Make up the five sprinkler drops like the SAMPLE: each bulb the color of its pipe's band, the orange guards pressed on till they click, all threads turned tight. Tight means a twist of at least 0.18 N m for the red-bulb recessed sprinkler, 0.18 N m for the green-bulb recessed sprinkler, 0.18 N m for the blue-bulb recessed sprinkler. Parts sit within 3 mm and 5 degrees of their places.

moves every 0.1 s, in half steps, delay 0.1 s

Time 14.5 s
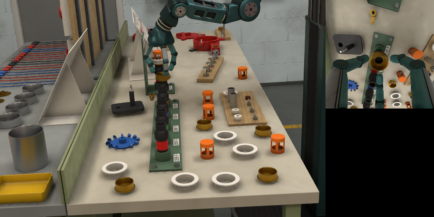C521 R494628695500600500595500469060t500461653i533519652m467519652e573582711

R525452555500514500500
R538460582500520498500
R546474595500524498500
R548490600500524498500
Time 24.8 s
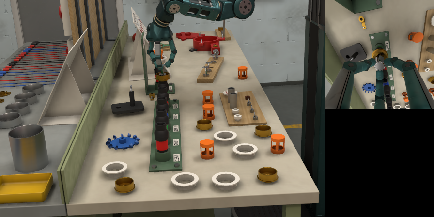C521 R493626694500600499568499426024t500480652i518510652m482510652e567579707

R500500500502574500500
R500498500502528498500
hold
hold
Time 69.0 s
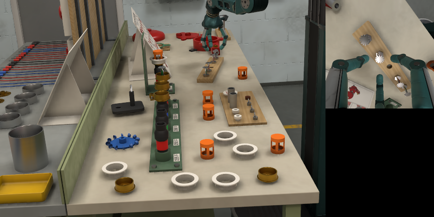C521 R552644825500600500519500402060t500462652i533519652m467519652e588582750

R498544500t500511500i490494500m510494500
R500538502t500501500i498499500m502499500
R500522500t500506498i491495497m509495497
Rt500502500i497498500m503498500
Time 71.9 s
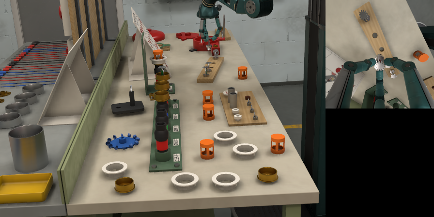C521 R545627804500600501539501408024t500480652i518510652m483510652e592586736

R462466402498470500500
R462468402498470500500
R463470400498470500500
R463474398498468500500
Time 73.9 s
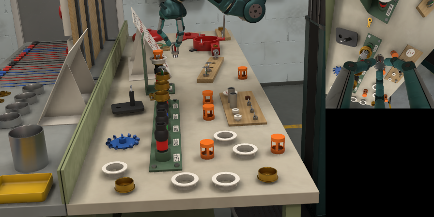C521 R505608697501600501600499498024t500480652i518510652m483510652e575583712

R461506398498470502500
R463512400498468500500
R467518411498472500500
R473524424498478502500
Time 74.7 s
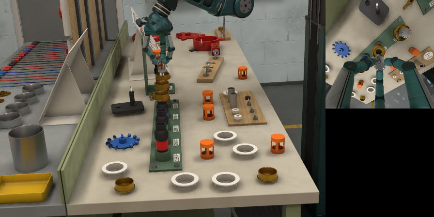C521 R493614667501600500595499530024t500480652i518510652m483510652e566576701

R500504500
R500502500
hold
hold
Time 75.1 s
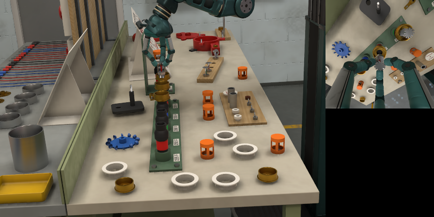C521 R493615666500600500595500530024t500480652i518510652m483510652e566577701

hold
R500520502
R500540502
R500544500
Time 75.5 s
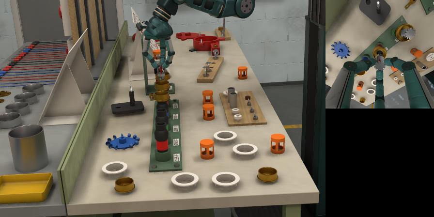C521 R493620667500600501595500530024t500480652i518510652m483510652e567577702

R500534500
R502526500
R502520500
R500510500
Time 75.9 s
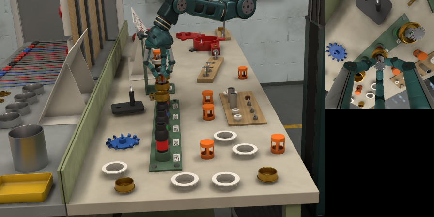C521 R493626666500600500595500530024t500480653i517510652m483510652e568578702

hold
hold
R502500502500546500500
R502500500500594500500
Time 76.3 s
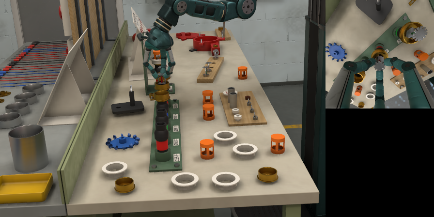C521 R493626666500600500596500527023t500480652i517510652m483510652e568578702

R500500500500618500500i496497498m505497498
R500498500500620500500
R500498500500622500500
R500498500502618500500i497497498m505496498
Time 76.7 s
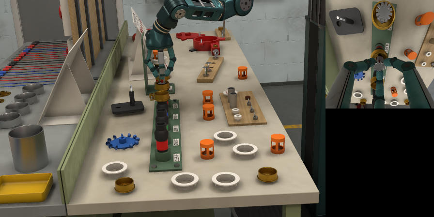C521 R493626666501600499577499437023t500480652i516509651m482510652e561571693

R500498500502578500500i497497499m505496498
R500498500502532500500i497497499m505496498
Ri496496499m505496498
Ri496496498m505496498
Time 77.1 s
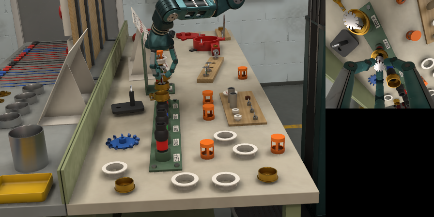C521 R493626666500600500551500414023t500480652i517510652m482510652e557566689

Rt500504498i497497498m504497498
R500498502500498500500t500502499i499499499m502499499
R500496502500490500500t500499500i501500500m500500499
R500496502500456500500t500499500i501501500m499501500
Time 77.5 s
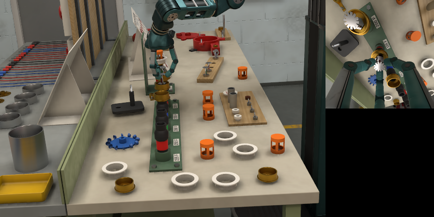C521 R493626667500600500552500415024t500480652i517510652m482511652e557566689

R500498502500418500500t500498500i502501500m499501500
R500498502498398500500t500498500i502501500m498501500
R500498500498394500500t500496500i503502500m497502500
R500500500500392502500
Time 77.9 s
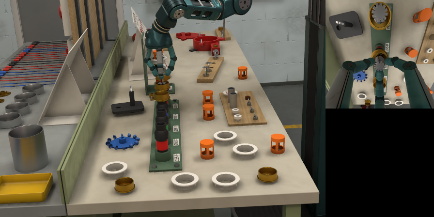C521 R493625667501600500594499467030t500477653i520512652m479512652e564574696

R500502500500396502500t500497500
R498500500500432502500
R498498500498472502500i501501500
R500500500
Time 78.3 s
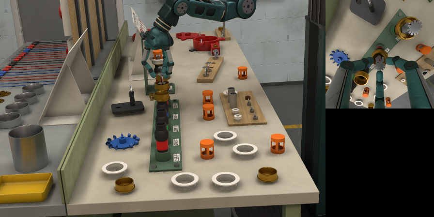C521 R493625666500600500599500517035t500474653i522513652m478513652e567577701

hold
hold
hold
R478500498
R463498491
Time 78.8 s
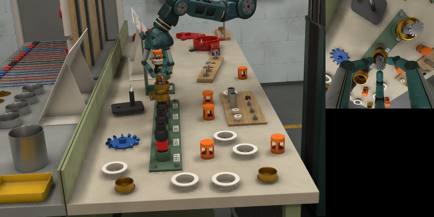C521 R492626666500600500599500517035t500474653i523513652m477513652e566577701

R479498478
R509500469
R535500476
R551502487i495497499
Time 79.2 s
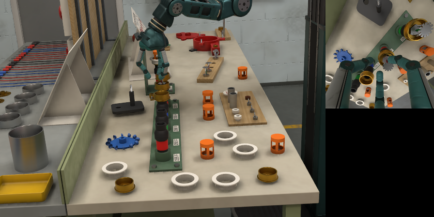C521 R489625663499600500599500517041t500474653i529517654m477513652e564575699

R548500502i491495498
R537500521i490494498
R516502537i497498499
R498504548i500500499
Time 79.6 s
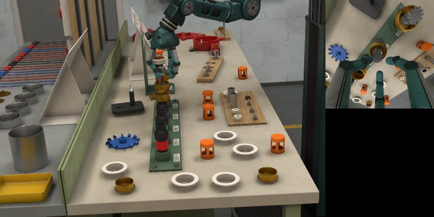C521 R498625664499600499598502518039t500468654i521512652m477513652e572580702

R482504554503502496500t500507498i502501500
R472504542t500510497
R463498514t500508498
R460498487t500501500
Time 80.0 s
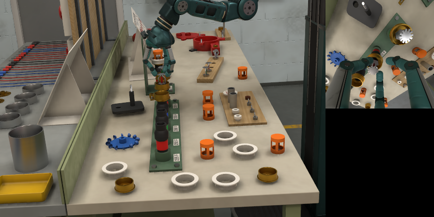C521 R493626673501600500599499517038t500475652i522513652m473515653e568578704

R461498465
R467498454t500498501m509495498
R491498458m512493497
R518500465t500499500m506497498
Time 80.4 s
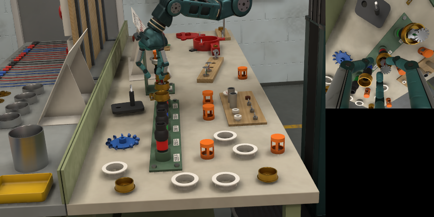C521 R488626664501600500599499517036t500474653i523513652m477513653e563574699

R538498478m501500500
R553500487
R551500499i492495498m498501501
R538500517i492495498
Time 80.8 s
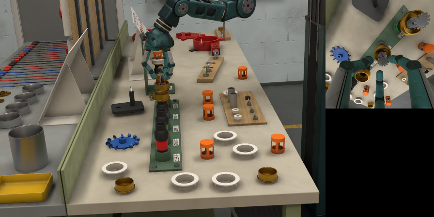C521 R496625663500600500599500517037t500474652i525514653m478513652e569578700

R516502537i497498499
R497504552i499500500
R480504553t500507498i501501500
R473502540t500511498
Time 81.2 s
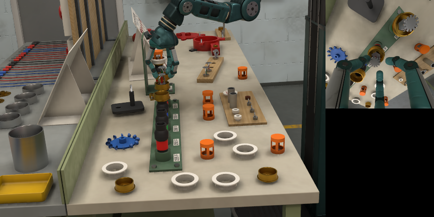C521 R496626670500600500599500517038t500469653i522513652m478513653e571580704

R463498512t500507498
R460500487t500501500
R461500465t500498500
R467496456m508495497
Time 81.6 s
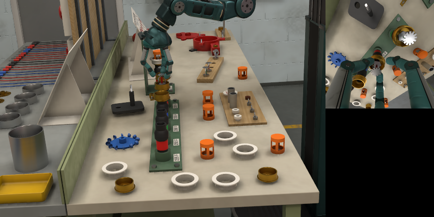C521 R490626669501600500599499517041t500475652i523513652m470517655e565576702

R491496458m510494496
R518498465m505497498
R540498479m501500500
R553500487m499501501
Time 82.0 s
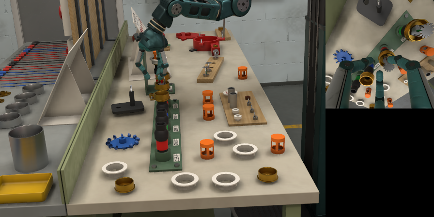C521 R490626663500600500599500517040t500474652i530517654m479512652e565575699

R551502499i492495498
R535502518i492495498
R515502539i497498499
R497502550i500500501
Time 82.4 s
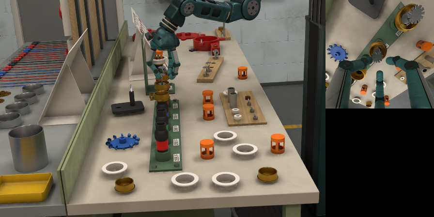C521 R498625664499600499598501517039t500467654i521512652m478513652e572579702

R483504552t500507499i501501501
R473504540t500511498
R463498512t500508498
R460498487t500501499
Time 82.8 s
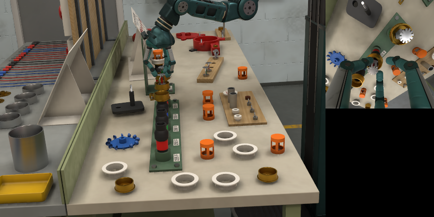C521 R493626672501600500599499517037t500475652i523513653m474515654e568578704

R461498465
R467496456t500498501m508495497
R491496458m510494497
R518500465m505497498
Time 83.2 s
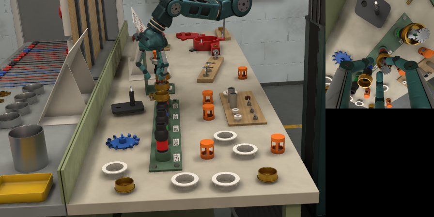C521 R488626664501600500599499517036t500474653i523513653m477513652e563574699

R539498476m501500500
R553498487i496498498m499501500
R548496502i492495497
R535498520i492495497
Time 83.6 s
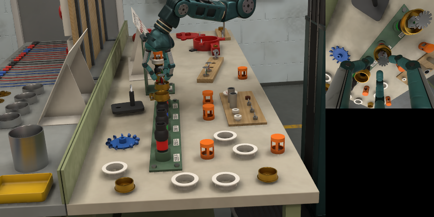C521 R496626663500600500599500517036t500474653i524514653m478513652e569578700

R516502537i497498499
R497504550t500502499i499500500
R482506554t500507497i501501500
R475504540t500510497
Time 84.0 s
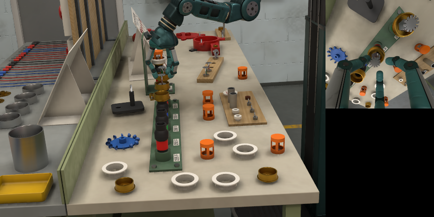C521 R496626670500600500599500517037t500470654i522512652m478513652e571580704

R464498510t500507497
R460498487t500501500
R461498467t500499501
R467498456t500498501m508495498
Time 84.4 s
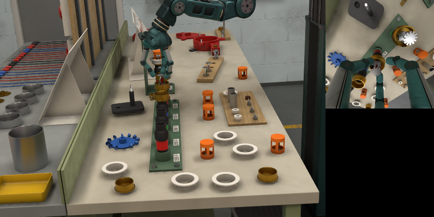C521 R490627669501600500599499517041t500475652i523513652m469518655e565576702

R491498458m511494497
R518500465
R539498476m501499500
R553498485i496498499m499501500
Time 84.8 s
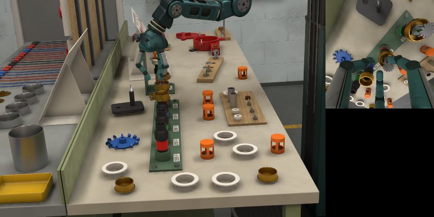C521 R490626663500600500599500517040t500474652i530517654m479512652e565575699

R551498501i491495498
R535500520i491495498
R514504539i497498499
R497504550i501500500
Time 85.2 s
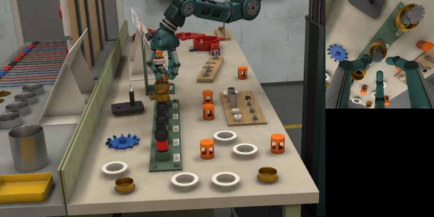C521 R498626663499600499599501517037t500470653i521512652m478513652e571579701

R483504552t500507498
R475502538t500510498
R464498510t500507498
R460498487t500501500
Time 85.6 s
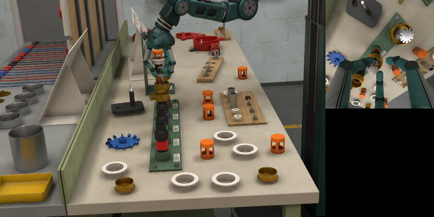C521 R494626672501600499599500517036t500474652i523513652m476514652e570579704

R461498467t500499500
R467498456m508495498
R491498458m510494497
R518500465
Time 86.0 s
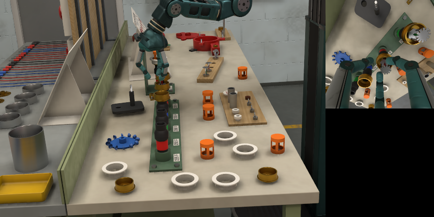C521 R488627665500600500599499517036t500474652i523513652m476514653e563575700

R538498478m501500500
R549498488i495497499
R527498507i491495498m498501501
R499502526i491495497
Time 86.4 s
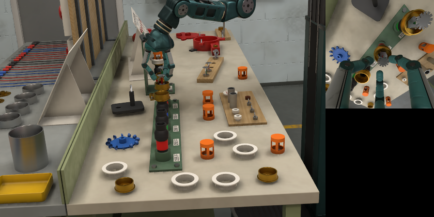C521 R495626663500600500599500517037t500474652i525515653m478513652e568577700

R487504528i494496498
Ri498499499
Ri501501501
Ri503501501
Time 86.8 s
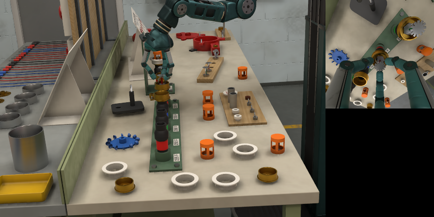C521 R493627667500600500599500517034t500474652i520512652m477513653e568578702

hold
hold
R478498496
R461496493
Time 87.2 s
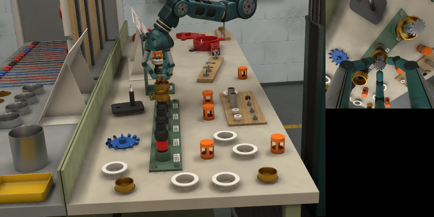C521 R492627666500600500599500517035t500474652i522513652m477513653e566577701

R477496480
R509500469
R535500476
R549500486
